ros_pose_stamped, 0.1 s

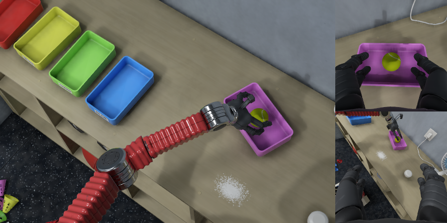R 450 -203 315, 60 48 -65, 76 -60 25, 126, tips 18 -74 147, 18 74 147, -18 74 147, -18 -74 147. L 854 101 103, 64 -23 -73, -38 -92 -4, 101, tips 18 59 147, 18 -58 147, -18 -58 147, -18 58 147. Camera 143 -227 1755, 30 31 -90, 60 -79 -7
right_pose: {position: {x: 0.4501, y: -0.2027, z: 0.3149}, orientation: {x: -0.793, y: -0.440, z: -0.415, w: 0.071}}
right_gripper: {position: 0.1261}
right_thumb: {thumb_x: 0.0184, thumb_y: -0.0738, thumb_z: 0.1467}
right_index: {index_x: 0.0184, index_y: 0.0736, index_z: 0.1467}
right_middle: {middle_x: -0.0184, middle_y: 0.0736, middle_z: 0.1467}
right_ring: {ring_x: -0.0184, ring_y: -0.0736, ring_z: 0.1467}
left_pose: {position: {x: 0.8542, y: 0.1014, z: 0.1031}, orientation: {x: 0.910, y: -0.188, z: 0.364, w: 0.053}}
left_gripper: {position: 0.1010}
left_thumb: {thumb_x: 0.0184, thumb_y: 0.0588, thumb_z: 0.1466}
left_index: {index_x: 0.0184, index_y: -0.0582, index_z: 0.1466}
left_middle: {middle_x: -0.0184, middle_y: -0.0581, middle_z: 0.1466}
left_ring: {ring_x: -0.0184, ring_y: 0.0578, ring_z: 0.1467}

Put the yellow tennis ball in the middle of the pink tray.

right_pose: {position: {x: 0.4501, y: -0.2026, z: 0.3151}, orientation: {x: -0.793, y: -0.440, z: -0.415, w: 0.071}}
left_pose: {position: {x: 0.8308, y: 0.1076, z: 0.1403}, orientation: {x: 0.911, y: -0.189, z: 0.363, w: 0.054}}
left_gripper: {position: 0.1027}
left_thumb: {thumb_x: 0.0184, thumb_y: 0.0595, thumb_z: 0.1466}
left_index: {index_x: 0.0184, index_y: -0.0593, index_z: 0.1464}
left_middle: {middle_x: -0.0184, middle_y: -0.0591, middle_z: 0.1465}
left_ring: {ring_x: -0.0184, ring_y: 0.0588, ring_z: 0.1466}
